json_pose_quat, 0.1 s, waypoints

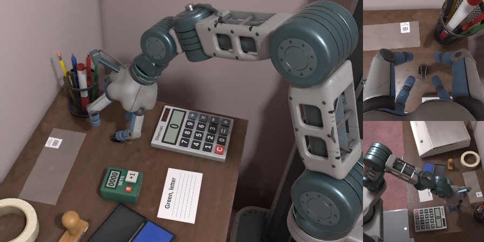R 29 -554 66, -1 -43 -91, -68 66 -30, 66, tips 0 -42 158, 42 0 158, 0 42 158, -42 0 157. Camera 697 -289 811, -68 -12 -72, -22 97 5
{"arm": {"position": [0.029, -0.554, 0.066], "rotation": [0.084, 0.359, -0.908, 0.201], "gripper": 0.066, "thumb": [0.000, -0.042, 0.158], "index": [0.042, 0.000, 0.158], "middle": [0.000, 0.042, 0.158], "ring": [-0.042, 0.000, 0.157]}}

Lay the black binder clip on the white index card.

{"arm": {"position": [0.029, -0.557, 0.064], "rotation": [0.088, 0.358, -0.906, 0.205], "gripper": 0.065, "thumb": [0.000, -0.043, 0.158], "index": [0.042, 0.000, 0.157], "middle": [0.000, 0.043, 0.158], "ring": [-0.043, 0.000, 0.157]}}
